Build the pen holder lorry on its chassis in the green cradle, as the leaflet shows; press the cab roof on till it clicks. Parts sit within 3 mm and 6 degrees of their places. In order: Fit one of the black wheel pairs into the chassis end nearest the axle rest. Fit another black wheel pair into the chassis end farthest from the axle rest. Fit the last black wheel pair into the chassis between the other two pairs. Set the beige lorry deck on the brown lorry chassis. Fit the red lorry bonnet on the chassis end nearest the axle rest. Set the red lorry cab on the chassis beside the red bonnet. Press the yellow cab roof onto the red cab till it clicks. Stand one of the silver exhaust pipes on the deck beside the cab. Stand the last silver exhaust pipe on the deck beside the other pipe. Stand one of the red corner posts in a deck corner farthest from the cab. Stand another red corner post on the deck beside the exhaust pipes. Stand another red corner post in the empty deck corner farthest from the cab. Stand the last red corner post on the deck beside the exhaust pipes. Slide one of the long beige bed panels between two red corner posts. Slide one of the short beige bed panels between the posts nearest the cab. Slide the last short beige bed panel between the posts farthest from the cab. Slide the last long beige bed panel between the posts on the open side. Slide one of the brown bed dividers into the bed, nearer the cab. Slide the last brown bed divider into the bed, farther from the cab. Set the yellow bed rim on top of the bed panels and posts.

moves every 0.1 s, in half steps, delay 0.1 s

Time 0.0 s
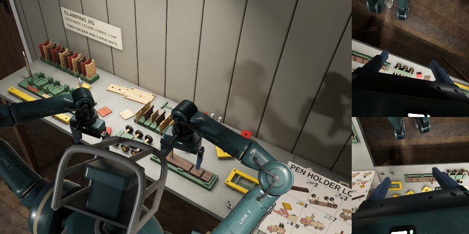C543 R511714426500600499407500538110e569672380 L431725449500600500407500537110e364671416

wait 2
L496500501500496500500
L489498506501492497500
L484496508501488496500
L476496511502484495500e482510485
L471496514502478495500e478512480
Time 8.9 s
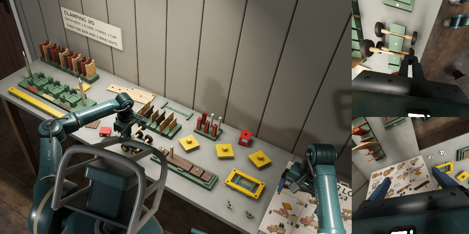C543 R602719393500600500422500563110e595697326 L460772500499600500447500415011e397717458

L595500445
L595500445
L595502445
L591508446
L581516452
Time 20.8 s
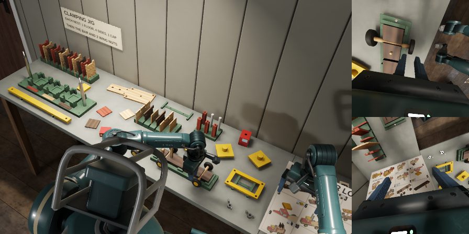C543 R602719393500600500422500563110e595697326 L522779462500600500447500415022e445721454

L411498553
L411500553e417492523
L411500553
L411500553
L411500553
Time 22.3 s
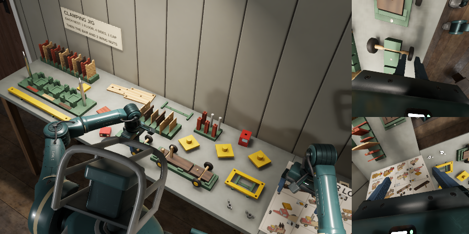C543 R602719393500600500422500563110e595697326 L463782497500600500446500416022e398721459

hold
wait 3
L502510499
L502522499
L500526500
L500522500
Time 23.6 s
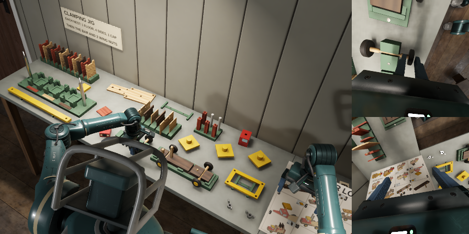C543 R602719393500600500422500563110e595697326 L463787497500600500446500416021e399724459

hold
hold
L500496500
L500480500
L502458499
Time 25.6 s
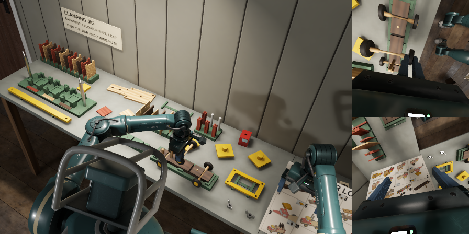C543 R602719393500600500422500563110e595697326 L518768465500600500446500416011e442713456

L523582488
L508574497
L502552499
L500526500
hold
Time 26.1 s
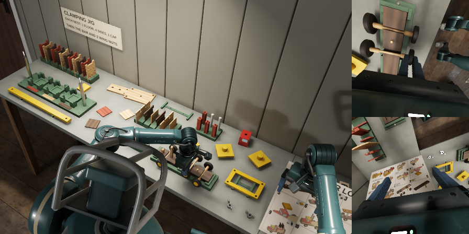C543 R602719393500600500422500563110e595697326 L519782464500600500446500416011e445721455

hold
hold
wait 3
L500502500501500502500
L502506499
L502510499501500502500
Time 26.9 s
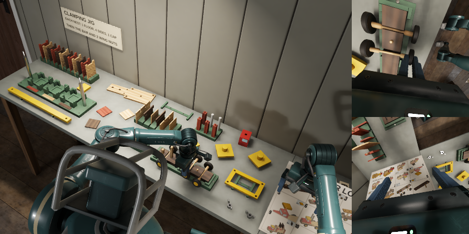C543 R602719393500600500422500563110e595697326 L519782464500600500446500416011e445721455

L500512500
L500512500
L500512500
L502512499
L502512499
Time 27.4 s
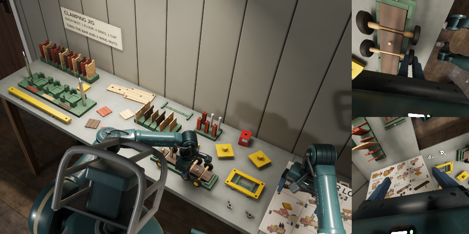C543 R602719393500600500422500563110e595697326 L519786464499600500447500416011e446723454

L500508500
hold
hold
L500502500500500500511
hold
hold
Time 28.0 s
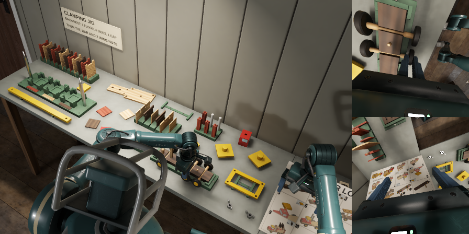C543 R602719393500600500422500563110e595697326 L520787464499600500446500416022e446723454

hold
L500490500
L500474500
L500460500
L500458500
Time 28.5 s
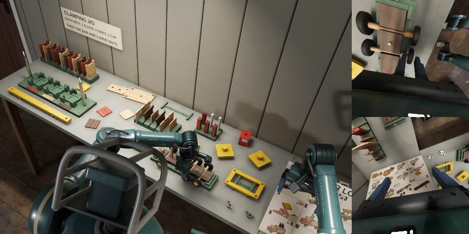C543 R602719393500600500422500563110e595697326 L520782464499600500446500416022e445721454

L500470500
L500486500
hold
L500500500
hold
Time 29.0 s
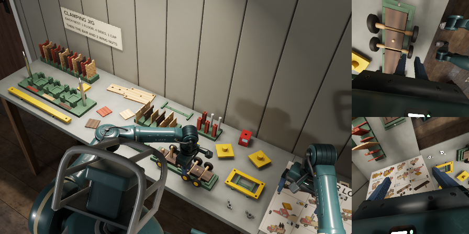C543 R602719393500600500422500563110e595697326 L520778464499600500446500416022e445719455

B502501499
B507505497
B514510495
B521516492
B528521489
B534525486
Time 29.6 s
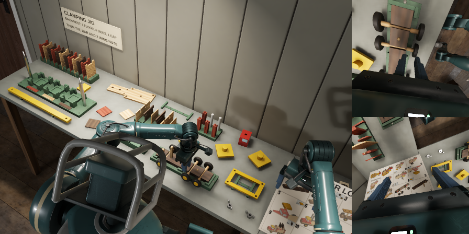C543 R600719399500600500423500564110e591697333 L520778471499600501445500417022e445719465

B539528484
B543531482
B546533481
B548535480
B549535480
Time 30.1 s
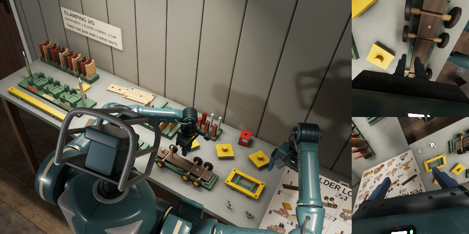C543 R597719417500600500428500569110e583697353 L521778495499600501440500420022e446719495

B549535480
B548534481
B545533482
B541530483
B536526485
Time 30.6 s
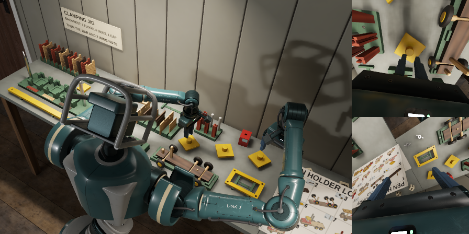C543 R594719439500600500433500574110e576697375 L524778521499600500434500425022e449719526

B531522487
B525518490
B518514492
B511509495
hold
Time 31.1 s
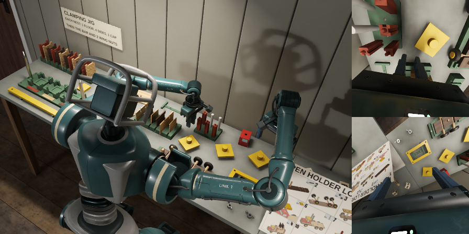C543 R593719450500600500436500577110e573697386 L527778536499600500431500428022e452719541

hold
hold
hold
hold
L500476500500500500540
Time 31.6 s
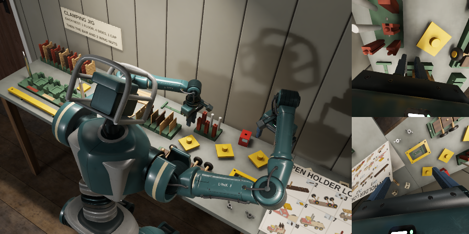C543 R593719450500600500436500577110e573697386 L527778536500600500431500428022e452719541

L497454502500500500540
L476448522500498500540
L451460543500496500534
L433476559500494500500
L425492566500492500500
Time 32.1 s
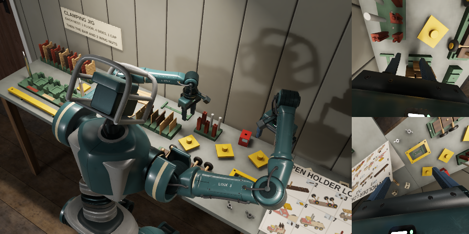C543 R593719450500600500436500577110e573697386 L520768542500600501432500426059e443714546

L421500571500492500500
L421500571500492500500
L420500569498492501500
L420500569498492501500
L421500571500492500500
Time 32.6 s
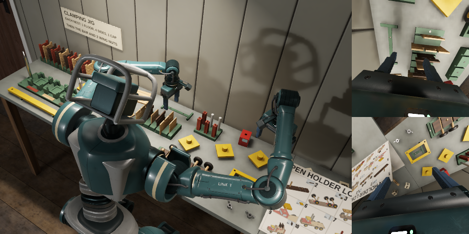C543 R593719450500600500436500577110e573697386 L498767561500600500438500421070e422714553

L421500571500492500500
L421500571500492500500
L421502571501492502500
L421502571501492502500
L421500571500492500500
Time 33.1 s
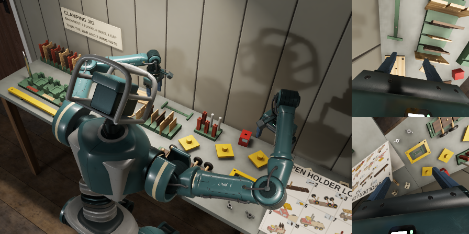C543 R593719450500600500436500577110e573697386 L477767580500600500444500417070e405715554

L421500571500492500500
L422500568500492500500
L422500568500492500500
L421500571500492500500
L421500571500492500500
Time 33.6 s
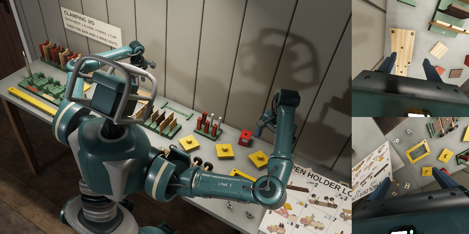C543 R593719450500600500436500577110e573697386 L455767599500600500451500413070e395716553

L425504569501492502500e491496496
L438528556501492502500e496506498
L456556540500492500500e503520501
L477582521500492500500
L495592508503494501500
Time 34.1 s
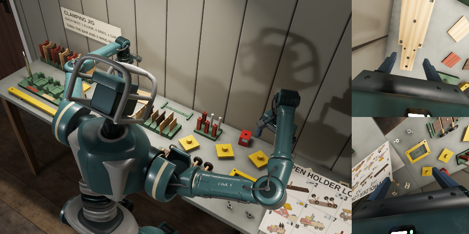C543 R593719450500600500436500577110e573697386 L439776614500600499457499410070e395720553

L503578501503494501500
L502554499500496500500
L500526500
L500508500
hold
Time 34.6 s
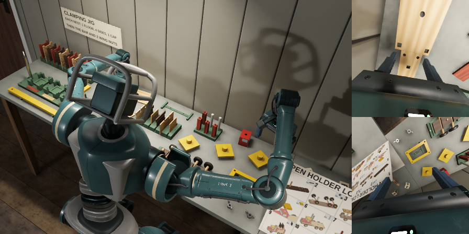C543 R593719450500600500436500577110e573697386 L439791614500600500460500408070e396725553

hold
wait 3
L499510498
L496518498
L496522498
L500520500
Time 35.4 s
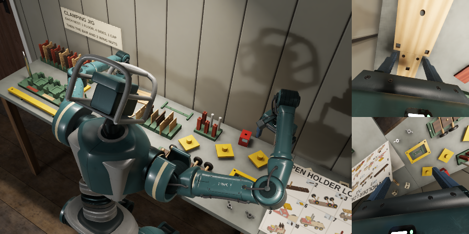C543 R593719450500600500436500577110e573697386 L438794614500600500460500408070e395727553

L500514500
hold
hold
L500500500500500500479
hold
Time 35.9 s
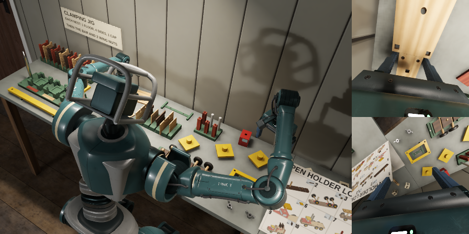C543 R593719450500600500436500577110e573697386 L438796614500600500460500408060e396727553

hold
hold
L502496499
L502476499
L501450497
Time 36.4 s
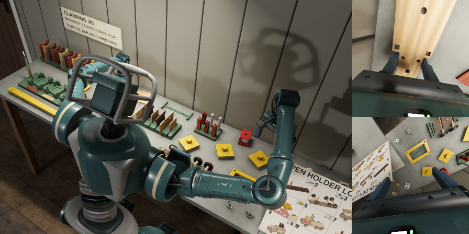C543 R593719450500600500436500577110e573697386 L439794614500600500460500408058e396727553

L505422490500502500500
L515406479
L528406465499504498500
L537416450
L548434436500502500500
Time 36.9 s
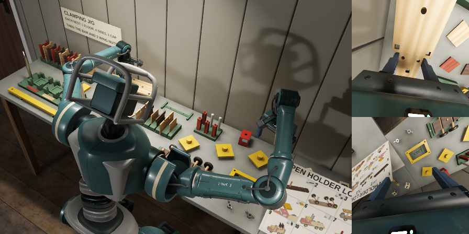C543 R593719450500600500436500577110e573697386 L444771606500600500458500409058e391718552

L555450425500502500500
L560468417497504499500e502482499
L563482415497504499500
L565492414
L565496414499504498500
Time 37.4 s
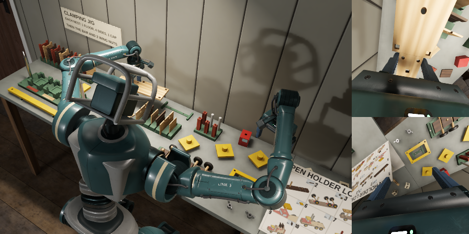C543 R593719450500600500436500577110e573697386 L462763582500600500456500410058e392714552

L563500415
L563500415500504500500
L564500413
L564500413497504499500
L563500415e553490503
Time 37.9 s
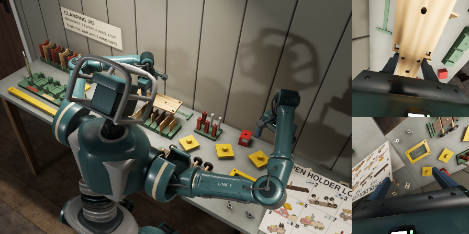C543 R593719450500600500436500577110e573697386 L477763561500600500453500412058e403713554

L563500415499502498500
L565498414500504500500
L565500414
L565500414499504498500
L562500414
